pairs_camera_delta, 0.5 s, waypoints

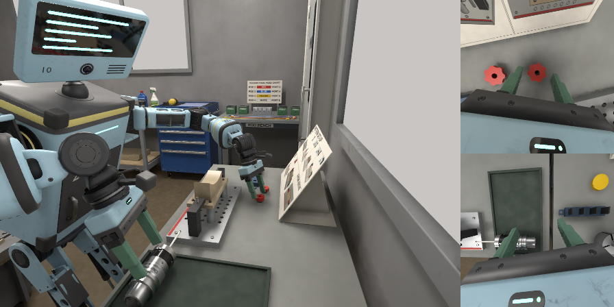R -151 183 462, 41 87 27, -3 31 -95, 78. L 114 157 1018, 29 95 9, -59 26 -76, 58. Base. Camera 508, -2 -95 -32

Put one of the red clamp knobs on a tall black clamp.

R: position x=+0 y=+0 z=+0 | L: position x=+5 y=+22 z=+4
